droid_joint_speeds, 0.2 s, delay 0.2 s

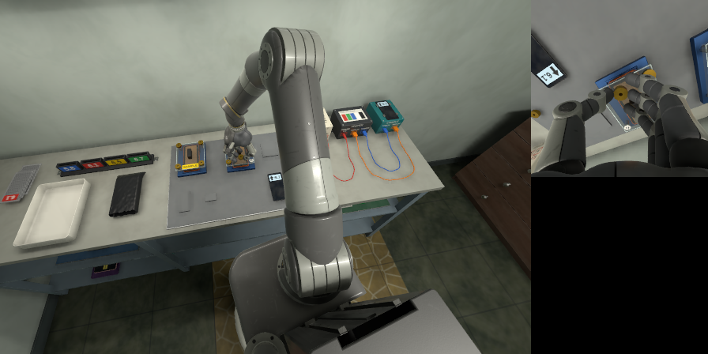R joints 13 46 18 99 -32 44 -43, 627 7 103, 0 0 -100, 68 73 0, 23, tips 0 -22 175, 30 17 177, 0 24 178, -30 19 177. Torso joints 859. Camera 5 131 894, 50 -20 -84, -36 -93 0

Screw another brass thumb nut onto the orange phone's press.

[0.19, 0.07, 0.06, -0.01, -0.11, -0.02, -0.47, 0.95, 0.000, 0.000, 0.000, 0.000, 0.000, 0.000, 0.000, 0.000, 0.000, 0.000, 0.000, 0.000, 0.000]
